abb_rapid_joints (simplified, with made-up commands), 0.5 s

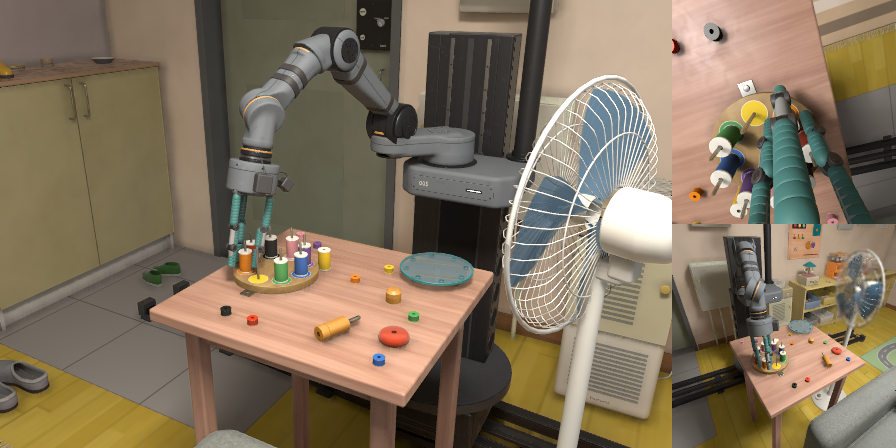R joints 47 -34 41 84 -8 45 -53, 664 -216 48, 28 -2 -96, 41 -90 14, 41. Torso joints 627. Base. Camera 1534 492 550, -81 -46 -36, -49 87 0
MoveAbsJ [46.9,-34.0,41.1,84.3,-7.8,44.9,-52.6], v10, fine, tool0;
g_MoveTo 41.2;
Set_torso [627.3];
Set_base [0.0,0.0,0.0];

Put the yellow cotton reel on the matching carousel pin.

MoveAbsJ [44.2,-31.6,34.0,80.8,-13.0,58.6,-55.2], v150, fine, tool0;
